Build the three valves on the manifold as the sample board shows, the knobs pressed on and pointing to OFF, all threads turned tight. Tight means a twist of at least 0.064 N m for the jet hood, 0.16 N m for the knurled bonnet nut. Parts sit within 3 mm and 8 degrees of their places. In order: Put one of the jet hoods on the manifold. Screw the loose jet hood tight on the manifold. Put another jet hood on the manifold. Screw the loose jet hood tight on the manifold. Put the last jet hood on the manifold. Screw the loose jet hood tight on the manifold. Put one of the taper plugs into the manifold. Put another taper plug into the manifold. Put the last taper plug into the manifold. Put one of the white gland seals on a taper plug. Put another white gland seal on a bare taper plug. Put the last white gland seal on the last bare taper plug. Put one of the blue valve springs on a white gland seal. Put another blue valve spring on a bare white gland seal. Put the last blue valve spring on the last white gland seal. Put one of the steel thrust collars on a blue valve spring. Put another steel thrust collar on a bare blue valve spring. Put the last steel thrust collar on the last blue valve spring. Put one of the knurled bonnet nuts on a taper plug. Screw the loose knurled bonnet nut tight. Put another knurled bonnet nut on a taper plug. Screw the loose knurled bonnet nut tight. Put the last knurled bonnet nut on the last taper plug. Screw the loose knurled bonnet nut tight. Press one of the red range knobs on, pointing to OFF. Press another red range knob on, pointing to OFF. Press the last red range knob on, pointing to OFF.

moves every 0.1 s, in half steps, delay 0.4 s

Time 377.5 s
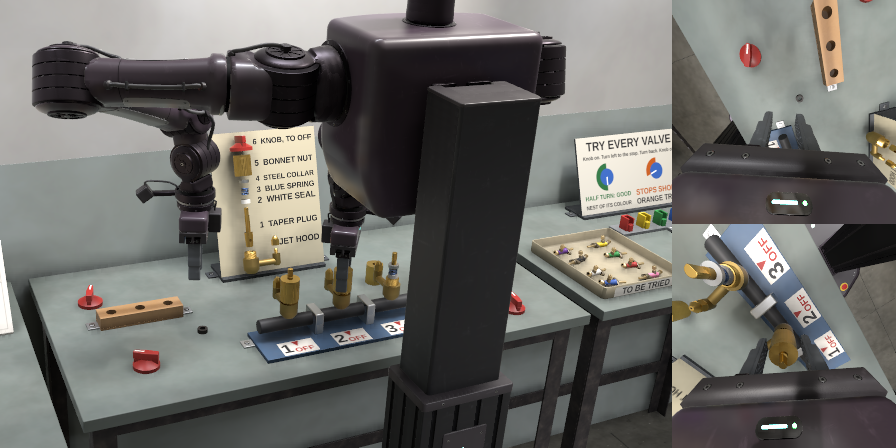C523 R518698640500600500498500400048e564602690 L451686618500600500493500600032e415585562

R503500500500392500500
R501500499500392500500
R503498497499392501500e480464494
R503498500499392501500 Le500498503
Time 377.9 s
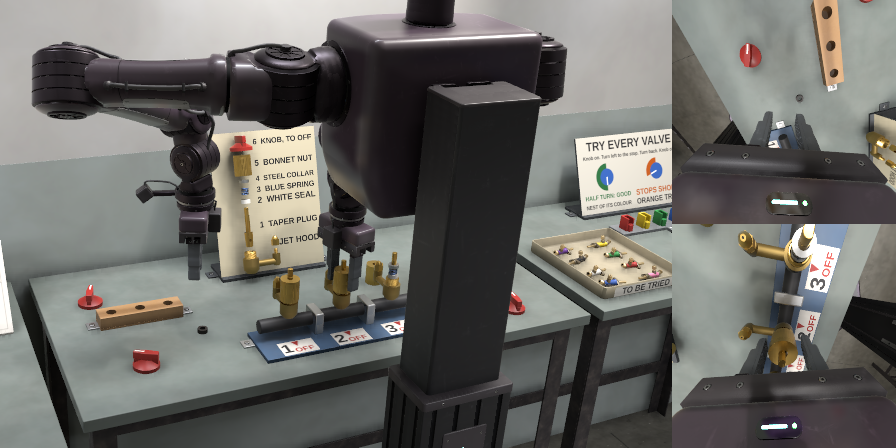C523 R518698640500600500573500431048e560596690 L451686618500600500493500600032e415586562

R503498500500392500500
R501498499501392501500
R504502499500392500500
R503498500500392500500
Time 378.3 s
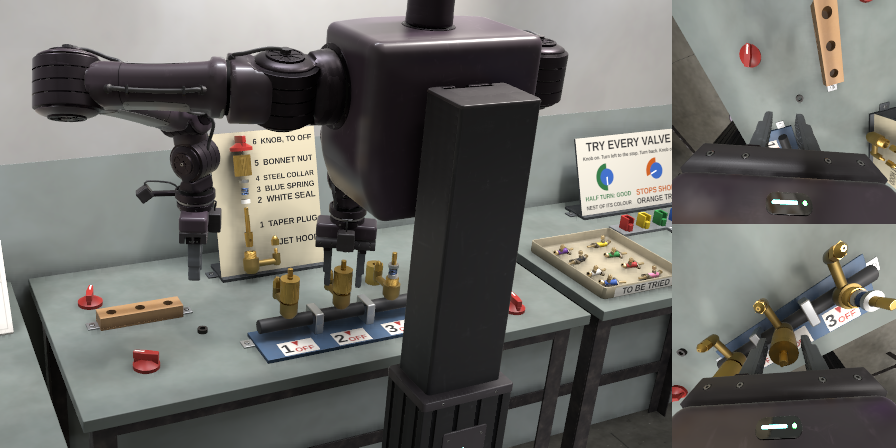C523 R518699640500600500600500507048e556588688 L451686618500600500493500600032e415586561

R503498500500392500500e488478490
R503500497500392500500e493494496
R501500499500392500500e503504503
R501500499500392500500e501506501
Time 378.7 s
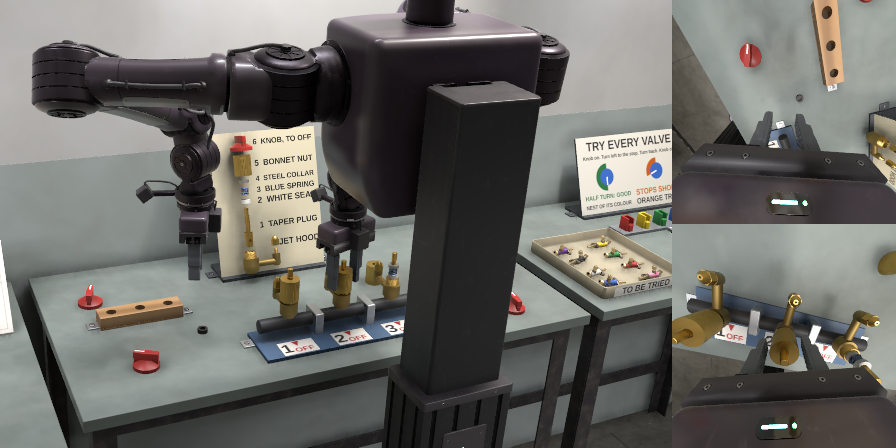C523 R518698640500600500555500584048e550578684 L451686618500600500493500600032e415585562

R503500500500392500500e499498499
R503498500500392500500e500498500
R503498497500392500500e501500501
R503498497500392500500e501500501
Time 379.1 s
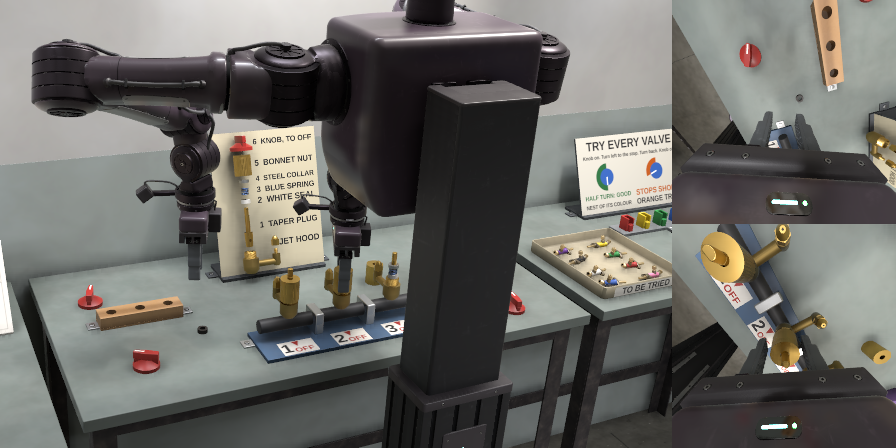C523 R518699640500600500486500599048e549577684 L451686618500600500493500600032e415585562

R503500500500392500500e501502501
R503500500500392500500e499496499
R501500499500392500500
R501500499500398500500
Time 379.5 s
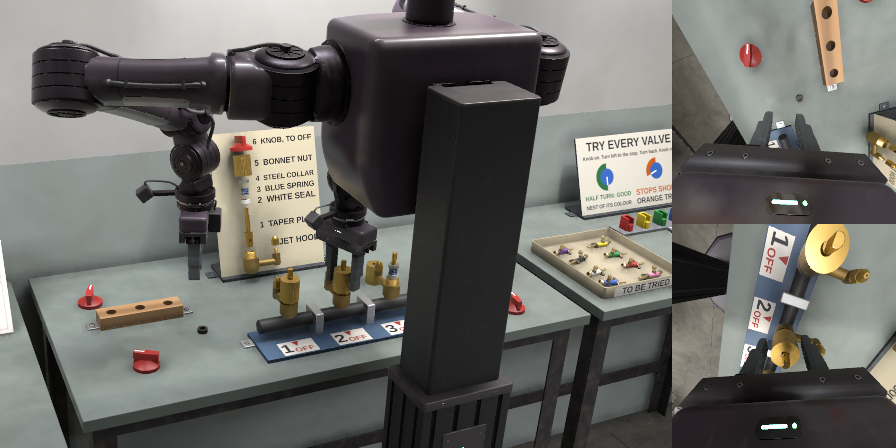C523 R518698640500600500418500557048e549577684 L451686618500600500493500600032e415585562

R503498500500436500500
hold
hold
R503500500500500500482
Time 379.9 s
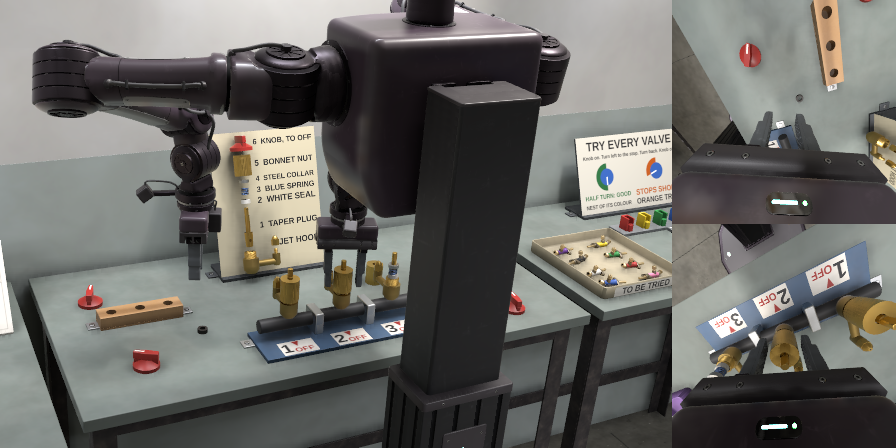C523 R518699640500600500402500479048e547576682 L451686618500600500493500600032e415585562

hold
hold
hold
hold
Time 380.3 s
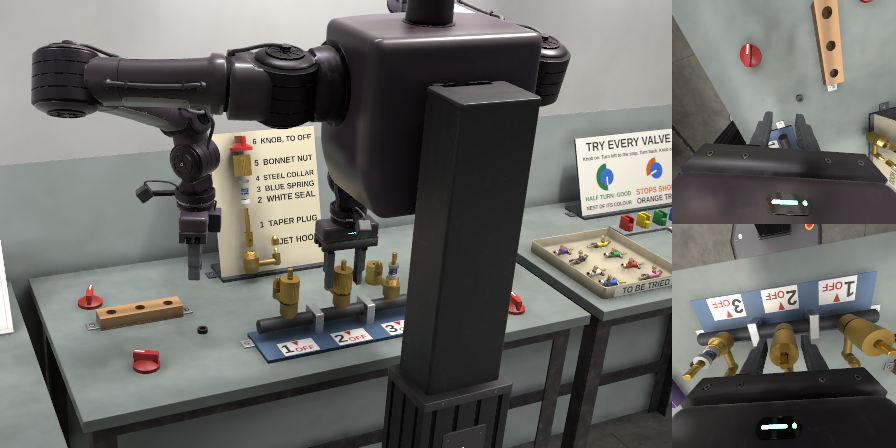C523 R518698640500600500408500461048e546573681 L451686618500600500493500600032e415585562

hold
R503498497500508500494
R503498497500546500500
R503498497500588500500
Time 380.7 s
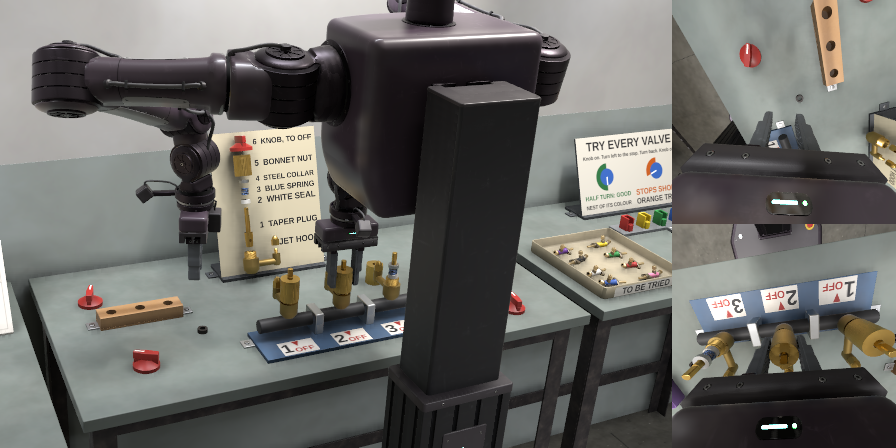C523 R518699640500600500408500461036e546573681 L451686618500600500493500600032e415585562

R503498497500606500500
R503498497500608500500
R504498499500608500500
R504498499500608500500
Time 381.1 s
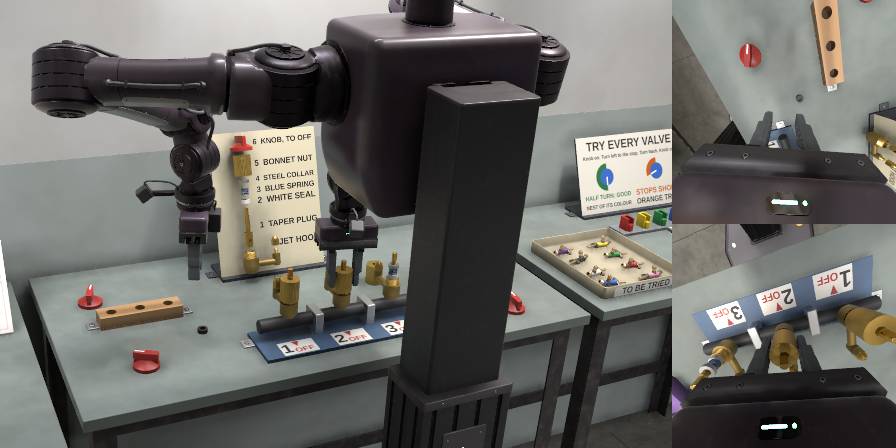C523 R518699640500600500401500484036e547574682 L451686618500600500493500600032e415585562

R504498499500608500500
R504498499500608500500
R504498499500608500500
R504498499500608500500
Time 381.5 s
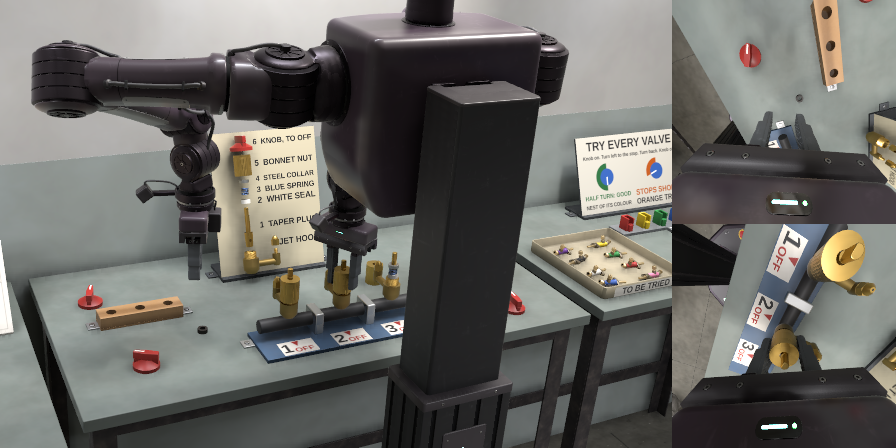C523 R518699640500600500421500562036e552582686 L451686618500600500493500600032e415585562

R503498497500608500500e520532506
R504498496500608500500
R504498496501610501500
R504498496500608500500
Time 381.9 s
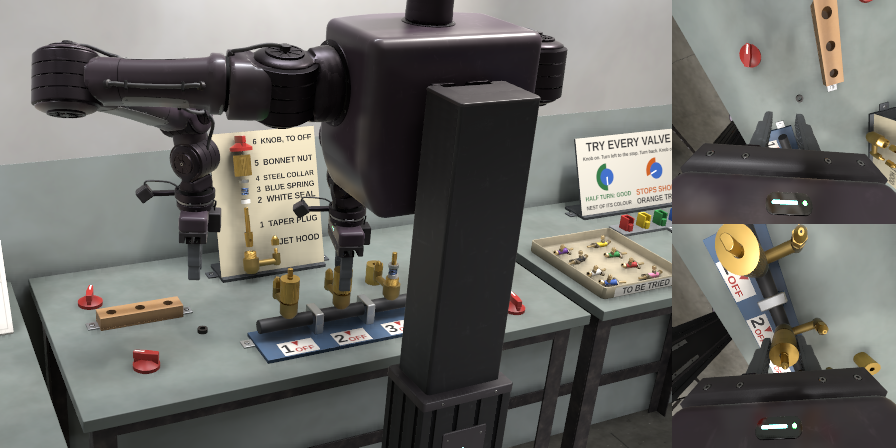C523 R518699640500600500492500600036e558591689 L451686618500600500493500600032e415585562

R504498496500608500500e514526500
R504498496500608500500e510520499
R504498496500608500500e500500500
R504498496500608500500e497496500
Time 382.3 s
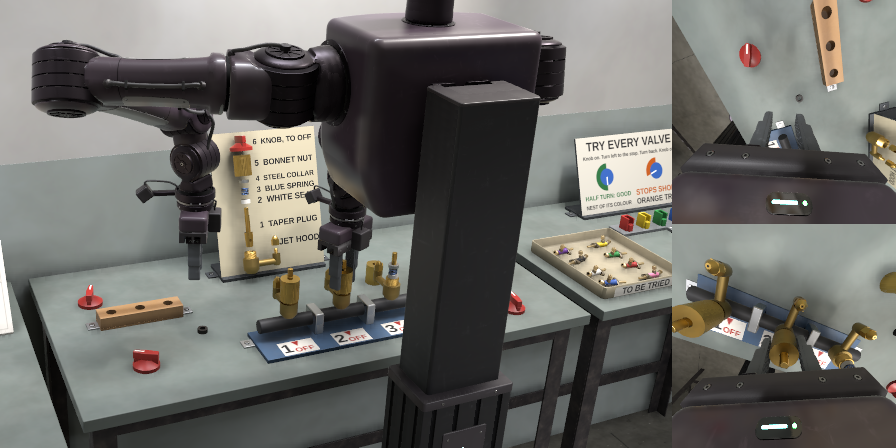C523 R518699640500600500568500574036e562598690 L451686618500600500493500600032e415585562

R503496494500608500500e497496500
R503496494500610500500e501508499
R502496496500610500500e497498500
R502496496500608500500e497498500
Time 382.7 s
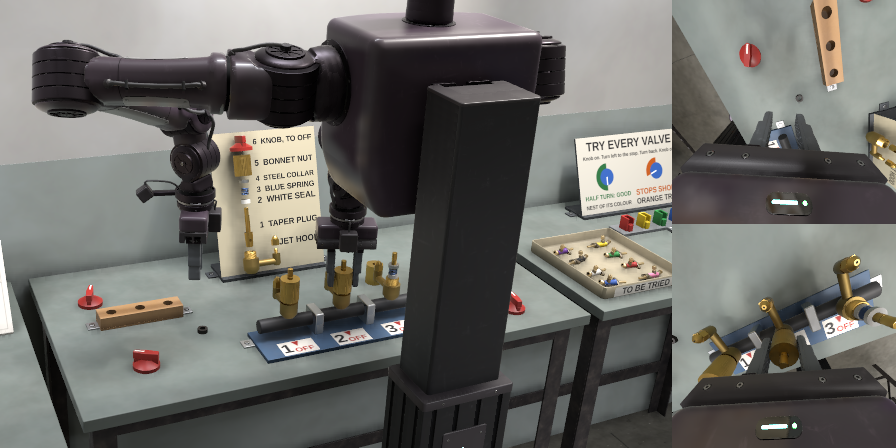C523 R518699640500600500600500501036e564602690 L451686618500600500493500600032e415585562

R502496496500608500500e494492500
R502496496500608500500e497496500
R502496496500608500500e500500500
R502496496500610500500e500500500
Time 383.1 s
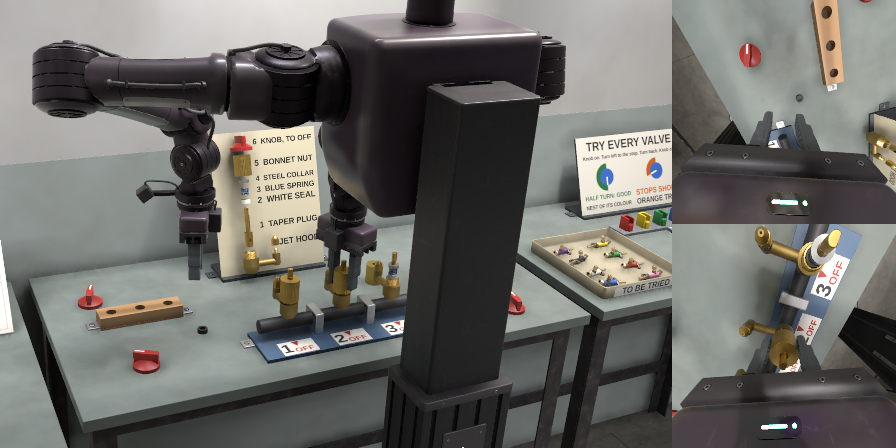C523 R518699640500600500568500427036e564602690 L451686618500600500493500600032e415585562

R503498497500612500505
R503498497501606501500
R501498499501566501504
R501498499
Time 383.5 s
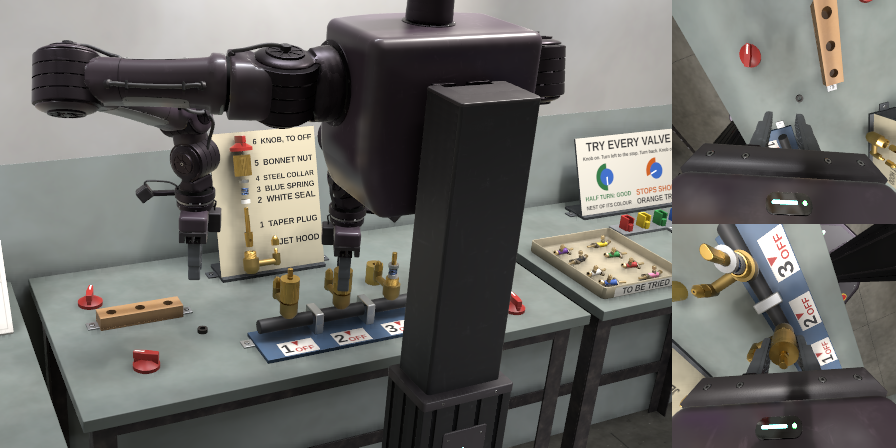C523 R518699640500600500495500400036e564602690 L451686618500600500493500600032e415585562

Re496492501
hold
hold
hold
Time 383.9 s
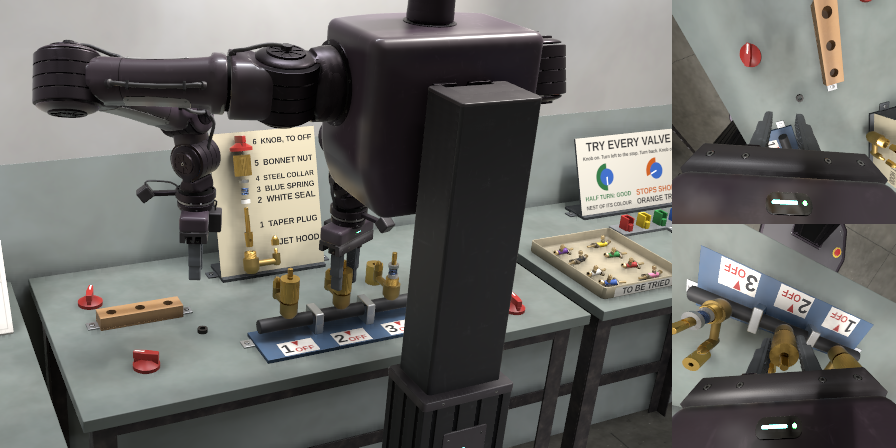C523 R518699640500600500440500420036e566606690 L451686618500600500493500600032e415585562

R500498500500502500512
hold
hold
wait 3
R503486500501494501506
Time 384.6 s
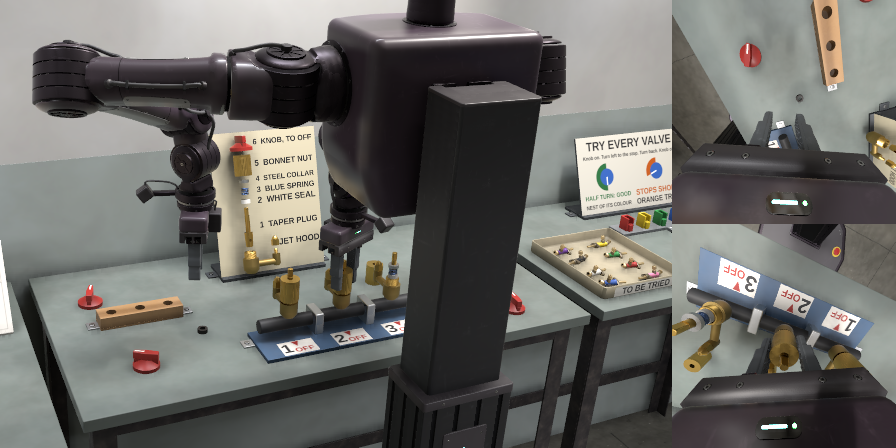C523 R518699640500600500439500420036e566605690 L451686618500600500493500600032e415585562

R503462500501480501500e490458507
R505436506500468500500e491422514
R509416516500466500500e500400511
R517414536500466500500e529404516 Le501504501
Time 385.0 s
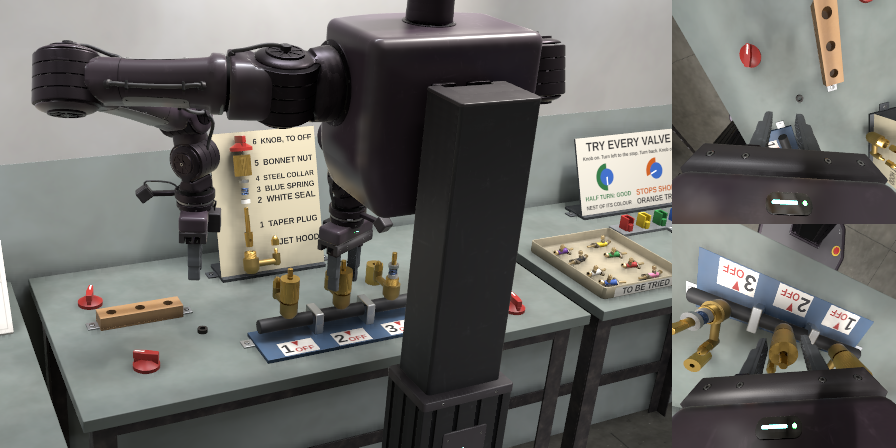C523 R518699640500600500439500421048e566605690 L451686618500600500493500600032e415585562

R528432562500466500500e560426517
R534466583499466499500
R537502594499466499500
R538534593500466500500
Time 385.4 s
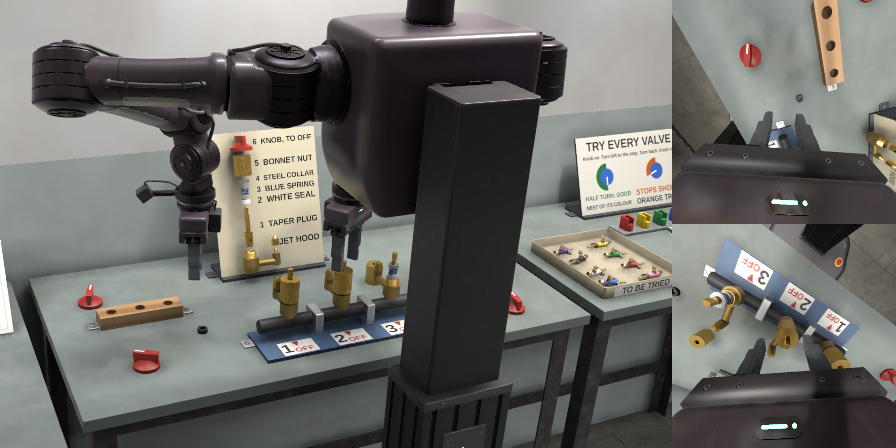C523 R519686642500600500456500410054e565590692 L451686618500600500493500600032e415584562

R534552589501466501500
R533562584501466499500e547528503
R532566580501466499500e537530501 Le498498504
R530568573500464500500e525524501
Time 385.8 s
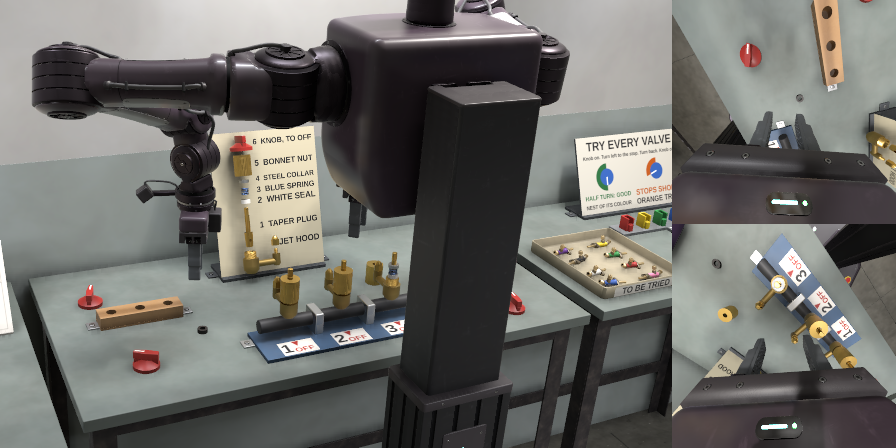C523 R525678659500600500481500402054e581579696 L451686618500600500493500600032e415586562

R529566569501464501500
R522558556501466501500
R516542540501466501500e507524499
R511524523500472500500e507522499
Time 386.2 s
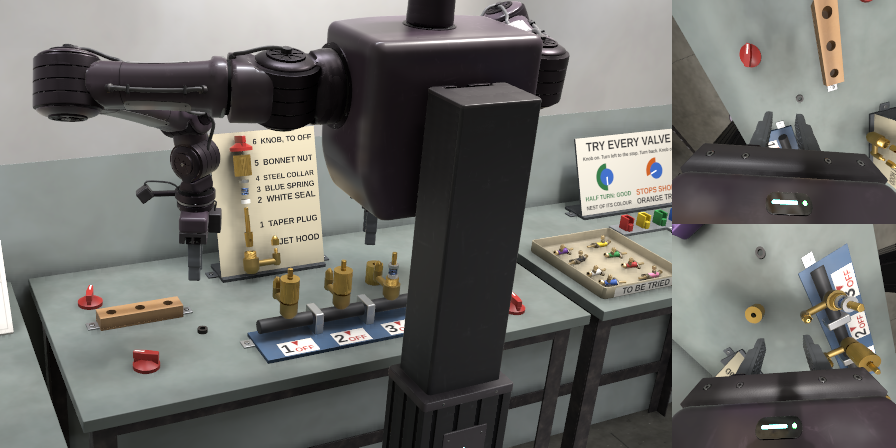C523 R532693680500600500510500400054e594585697 L451686618500600500493500600032e415585561

Re504514499
R503500500
hold
hold
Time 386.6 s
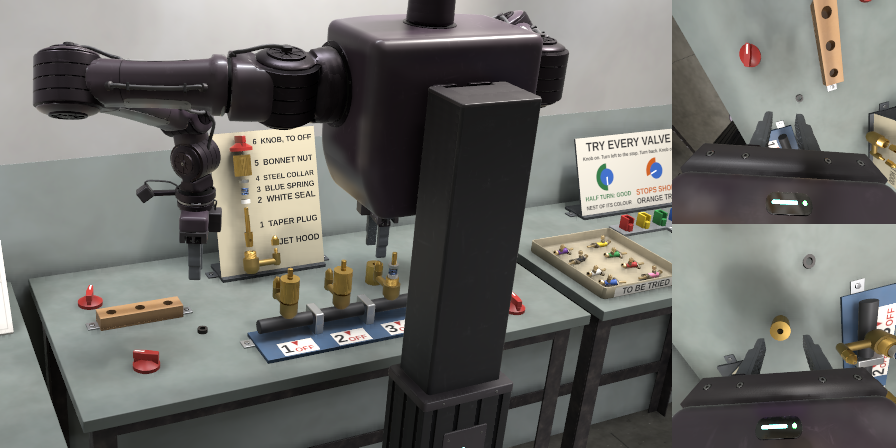C523 R536704690500600500532500405054e595589697 L451686618500600500493500600032e415586561

R500514497501486501500
R500530497501470501500e487524498
R500540497500466500500e489534497
R500542497500466500500
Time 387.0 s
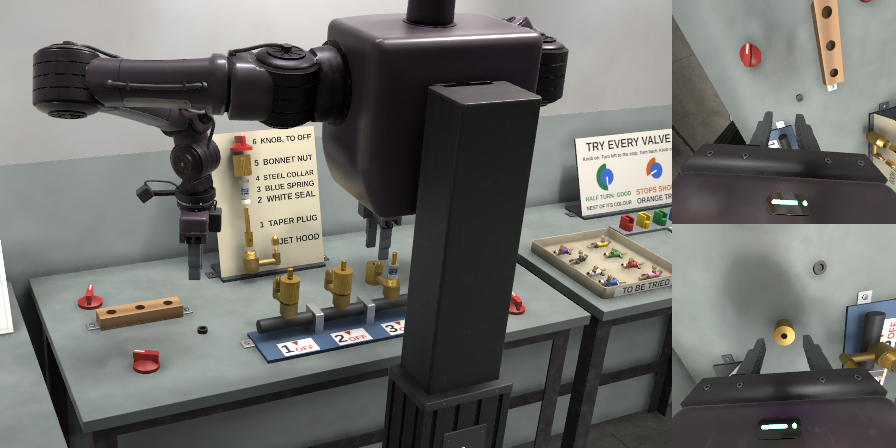C523 R537705692500600499538499407054e596591696 L451686618500600500493500600032e415585562

R501540499500466500500
R503534500500466500500e489522497
R501524499501466501500e499524496
R503516497501468501500e497516497
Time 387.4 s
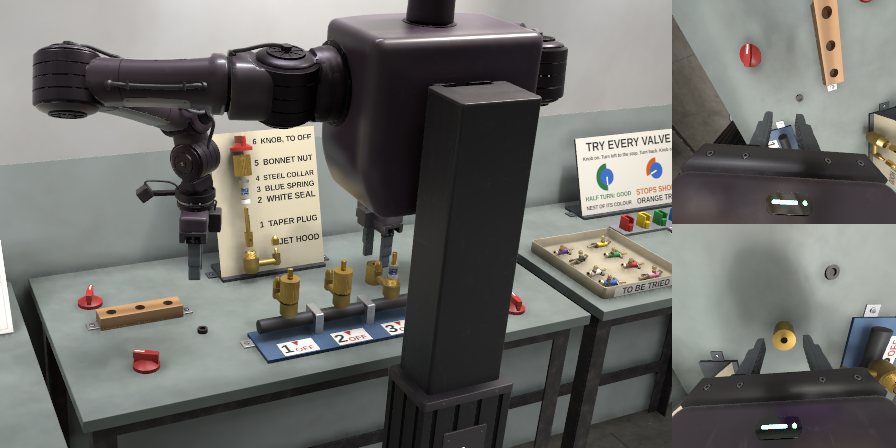C523 R536712691500600500556500417054e594596696 L451686618500600500493500600032e415585562

R504508499500482500500
R501502499500494500500
hold
R501498499500500500478
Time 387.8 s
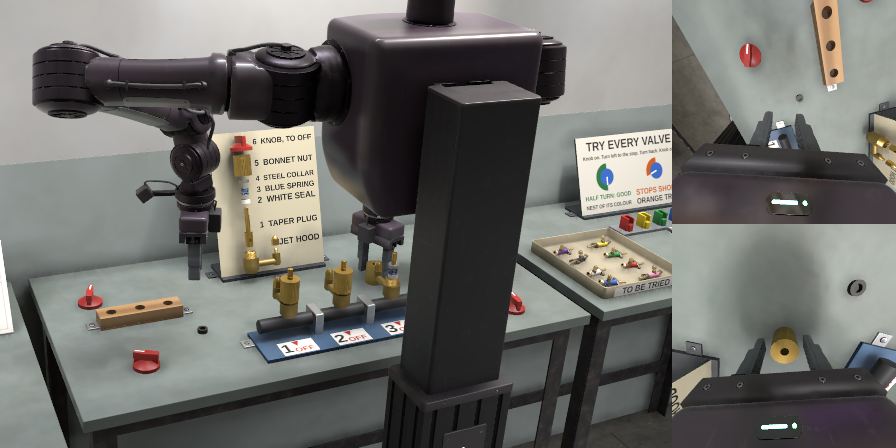C523 R536718691500600500574500432054e593600695 L451686618500600500493500600032e415585562

hold
hold
hold
hold
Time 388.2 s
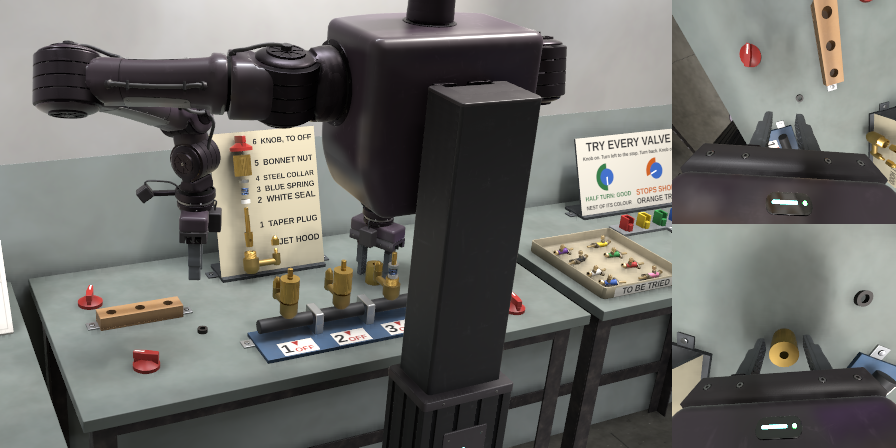C523 R536720691500600500579500439054e592600695 L451686618500600500493500600032e415585562

hold
hold
R503498500500500500496
hold
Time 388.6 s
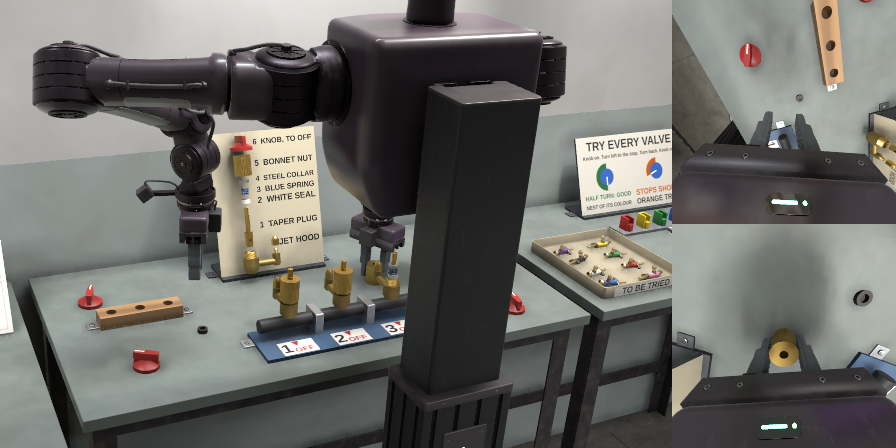C523 R536720691500600500579500439035e592600695 L451686618500600500493500600032e415585562

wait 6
R501482499501486501500
R502466496501470501500e511482503
R504452493500466500500e518482502
R505442487500466500500e518478502
R503434480500464500500e515460505
R507430469500464500500
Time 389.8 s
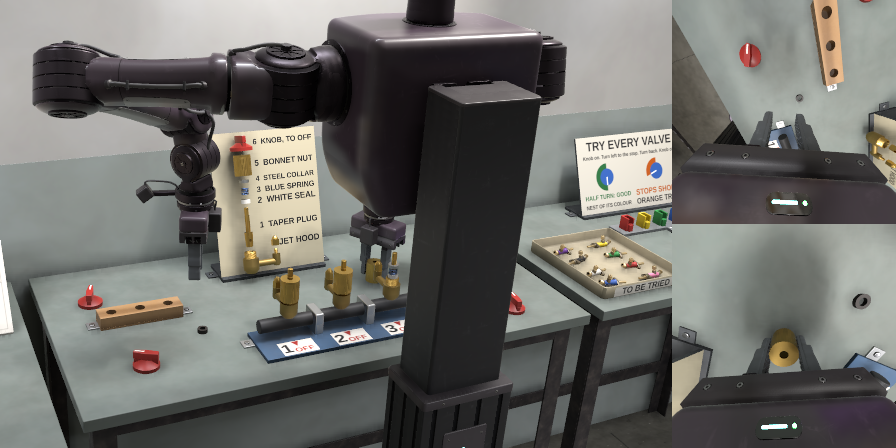C523 R536717691500600500584500445035e592599695 L451686618500600500493500600032e415585562

R508430462500466500500
R508436454499464499500
R510442447499464499500
R512446442500466500500
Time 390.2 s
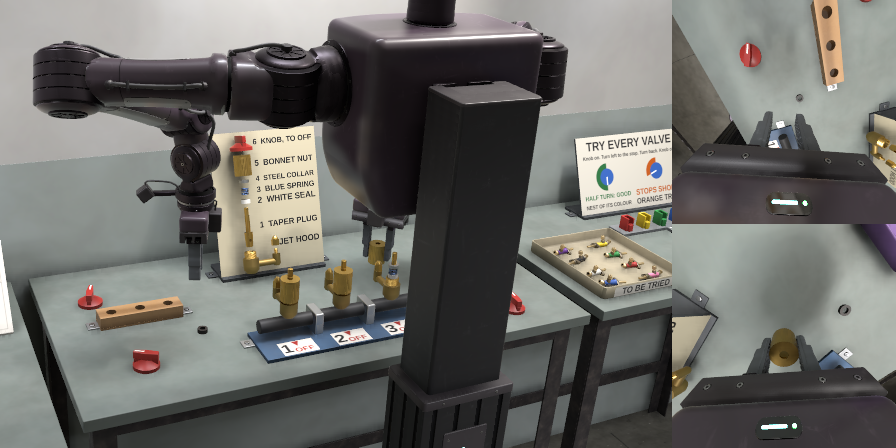C523 R537704688499600500595501470035e597593696 L451686618500600500493500600032e415585562

R512450440500466500500
R513456435500464500500e492474500
R512462431500464500500e484476501
R512470431500466500500e476482501
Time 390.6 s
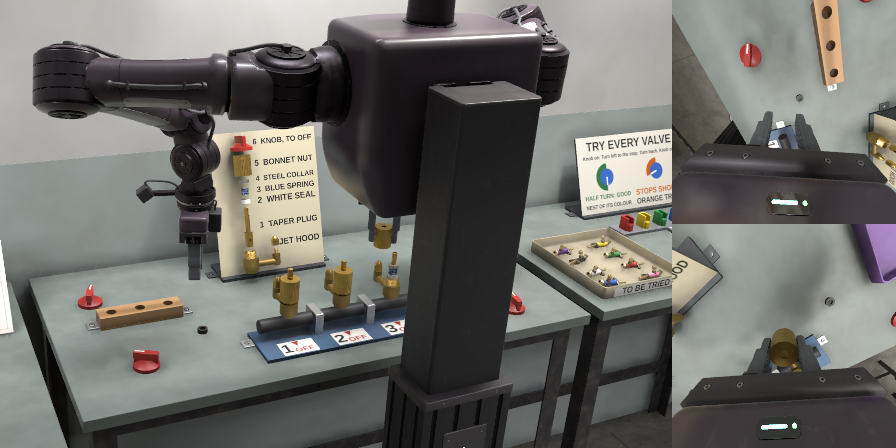C523 R539689676500600500600500500035e600583696 L451686618500600500493500600032e415585562

R512480437500466500500
R510490447500464500500
R508500462500464500500
R505508476499468499500
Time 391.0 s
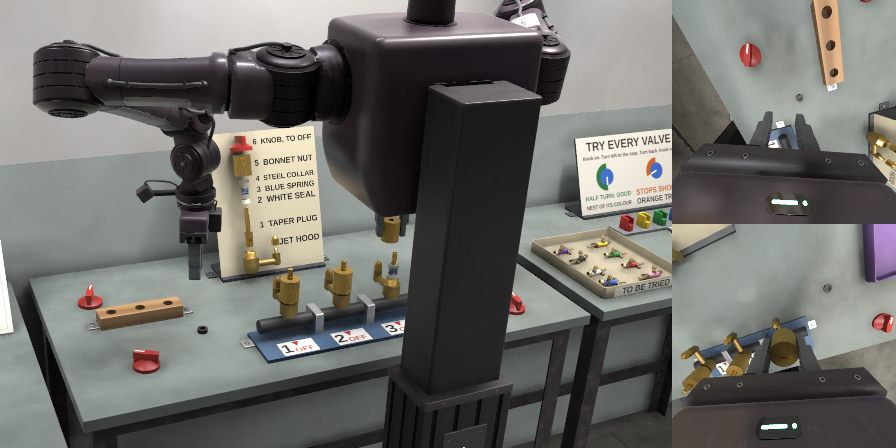C523 R541682663499600500597500523035e598579696 L451686618500600500493500600032e415585562

R503506489499480499500
hold
hold
R503504497
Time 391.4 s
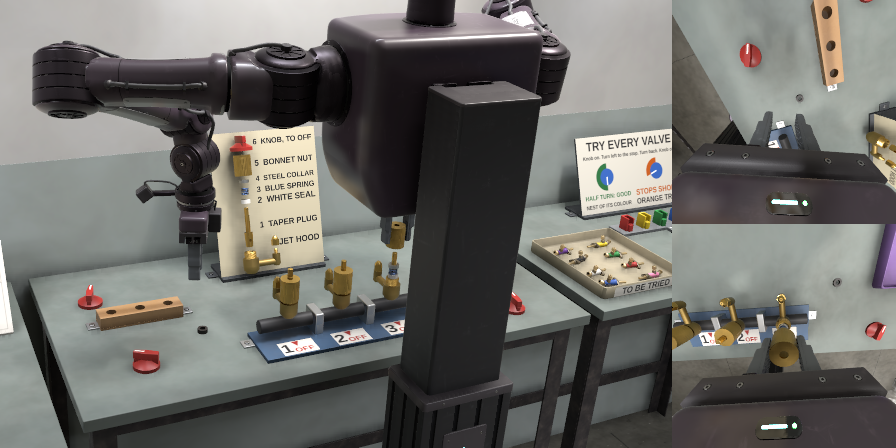C523 R543680653500600500588500548035e592578696 L451686618500600500493500600032e415585562

R504510496
R503516497501500501500
R501522499
R503528500
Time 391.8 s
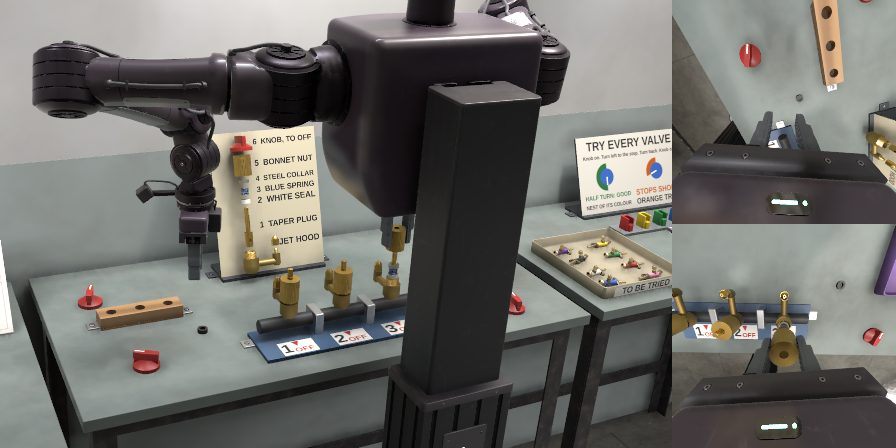C523 R542681652500600500585500553035e591579697 L451686618500600500493500600032e415585562

R504532499
R501530499
R501524499
R501518499
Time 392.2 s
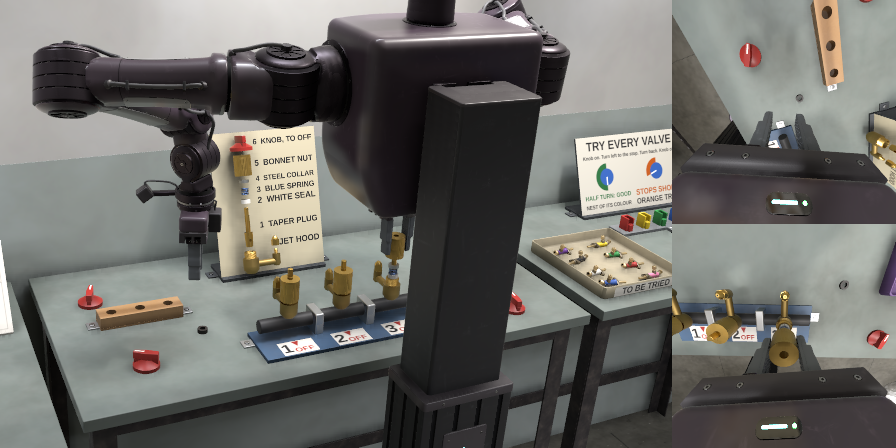C523 R543686652500600500585500553035e590581697 L451686618500600500493500600032e415585562

R504512499
R504506499
hold
hold
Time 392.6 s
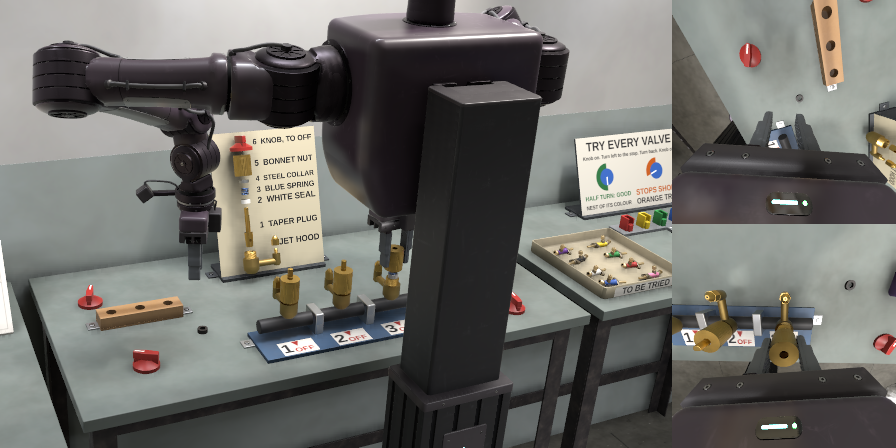C523 R542692652500600500585500553035e589586697 L451686618500600500493500600032e415585562

hold
R501508499
R503518497e494508500
R503520497e493506501
R500514500
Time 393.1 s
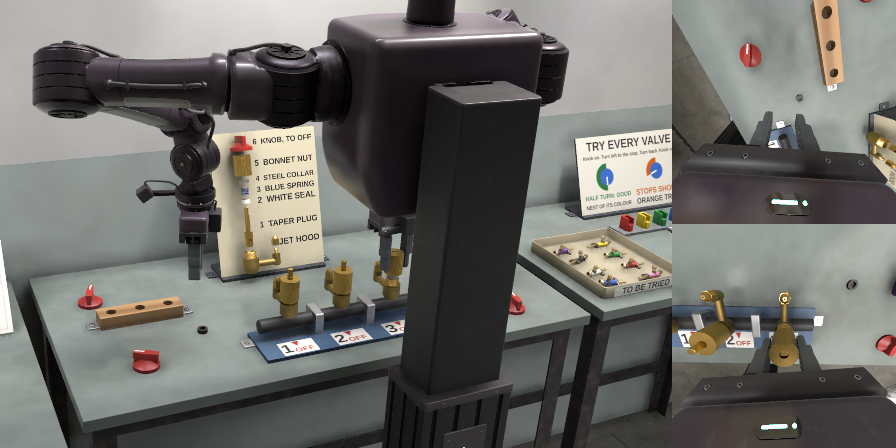C523 R543694652500600500585500553035e589588697 L451686618500600500493500600032e415585562

R501508499
hold
hold
R501504499500542500500
